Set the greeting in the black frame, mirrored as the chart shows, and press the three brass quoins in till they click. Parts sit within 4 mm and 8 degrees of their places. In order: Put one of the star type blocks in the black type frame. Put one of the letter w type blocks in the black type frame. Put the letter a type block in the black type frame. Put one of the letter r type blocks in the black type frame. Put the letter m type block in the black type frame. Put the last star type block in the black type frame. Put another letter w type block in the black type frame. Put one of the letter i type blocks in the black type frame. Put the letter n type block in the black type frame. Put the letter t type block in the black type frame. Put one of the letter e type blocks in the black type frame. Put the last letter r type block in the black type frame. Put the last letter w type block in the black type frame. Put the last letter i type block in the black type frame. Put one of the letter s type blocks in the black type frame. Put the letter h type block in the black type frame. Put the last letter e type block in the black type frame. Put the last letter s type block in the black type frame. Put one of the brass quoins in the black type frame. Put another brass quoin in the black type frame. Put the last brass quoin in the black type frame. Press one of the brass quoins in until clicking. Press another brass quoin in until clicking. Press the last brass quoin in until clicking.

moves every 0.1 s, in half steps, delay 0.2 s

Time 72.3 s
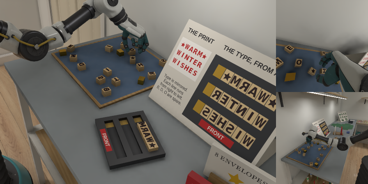C537 R504638505500600500600500506033t515523624i524571625m507571625r490540566l478539560e419611454

R493550515500502500500t500508499i499497500m499496499r500501498l501500498
R497540506t500501500i499500500m500499500r500500501l501500500
R496524500t500505499i500498499m500497499r500500499l500500499
R498510498t500499500i501500500m500499500r500500501l500500501
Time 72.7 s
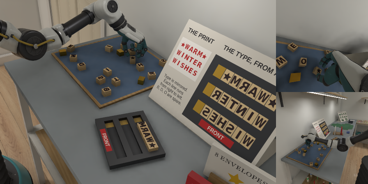C537 R503647507500600500600500505025t515528624i523569625m506568625r490540565l479539559e417612456

R498500498t500497501m500501501r500500501
Ri500500501m500502501
hold
hold
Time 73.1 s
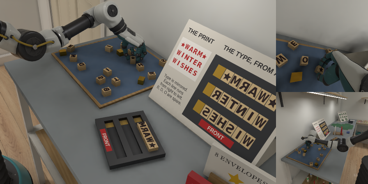C537 R503649507500600500600500505029t515525625i524569625m506568625r490540566l479539560e416612456

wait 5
Rt500506500i500495500m500495500
hold
Rt500506500i500495500m500495500
Rt500505500i500495500m500495500
Rt500501500i500499500m500499500
